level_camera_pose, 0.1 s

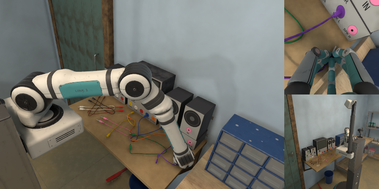R 283 829 654, 25 78 58, 78 19 -60, 8, tips 0 -15 144, 16 -3 144, 10 10 144, -4 6 140, -11 -6 141. Base. Camera 853, 4 55 83, 100 -7 0
R571707414525578558578519440008t500500500i500500500m500500500r500500500l500500500 B500500500

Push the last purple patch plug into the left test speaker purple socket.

R570709414525578558578520440000t500516489i477507482m485480482r507486488l516510487
